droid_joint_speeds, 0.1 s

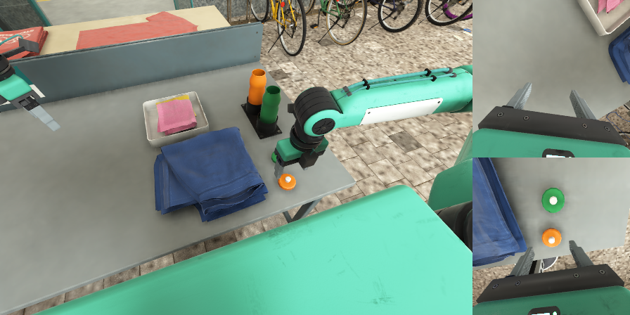R joints 96 67 -105 144 84 -83 76, 347 -260 78, -1 0 -100, 1 -100 0, 73. L joints 97 51 -89 90 95 -96 -12, 637 330 185, -1 -1 -100, -78 -62 1, 81. Torso joints 562. Base. Camera 123 -23 543, 55 -18 -82, -32 -95 0

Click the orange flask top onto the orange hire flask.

[-0.08, 0.00, -0.05, 0.02, -0.12, 0.04, 0.03, 0.34, 0.00, 0.00, 0.00, 0.00, 0.00, 0.00, 0.00, 0.27, 0.000, 0.000, 0.000, 0.00]
